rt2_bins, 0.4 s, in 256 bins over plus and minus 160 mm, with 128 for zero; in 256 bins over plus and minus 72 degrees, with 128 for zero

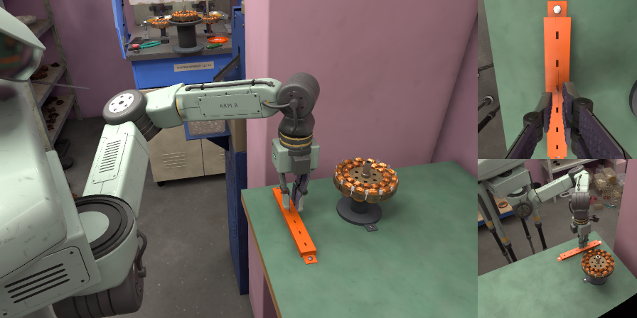R 635 57 52, 0 -1 -100, 94 -35 0, 12. Camera 226 -415 557, 43 73 -54, 85 -52 -3

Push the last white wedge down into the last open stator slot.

0 128 128 122 129 128 128 255
